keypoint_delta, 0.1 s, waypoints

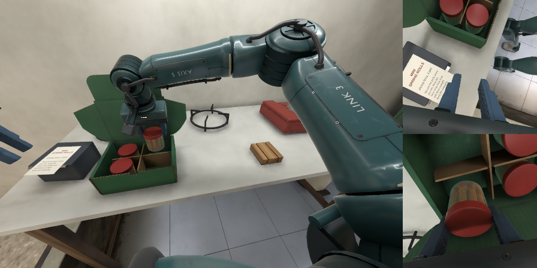R -159 259 366, -6 94 33, -98 0 -18, 58. L -392 196 209, 36 92 12, 33 -1 -94, 28. Base. Head -19 36. Camera 373, 0 58 81, 100 0 0

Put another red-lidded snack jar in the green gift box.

R501553501489500498508500500 L501500500 B500500500 E503500
